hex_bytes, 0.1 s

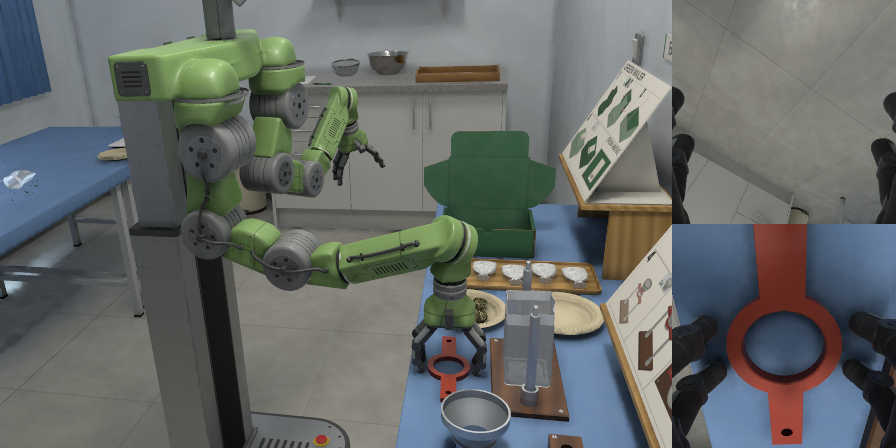R 178 691 1011, 0 100 0, 98 0 -18, 86, tips 19 -51 146, 18 51 146, -18 51 146, -18 -51 146. L 42 572 1911, 16 94 30, -92 25 -30, 126, tips 18 74 147, 18 -74 147, -18 -74 147, -18 74 147. Base. Camera 706, -2 37 93, 100 5 0

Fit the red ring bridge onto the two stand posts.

8008008008008008005B680084A8008007D28028007D6802800826802800800800800800800000800800800800800800800800800800800800800800800
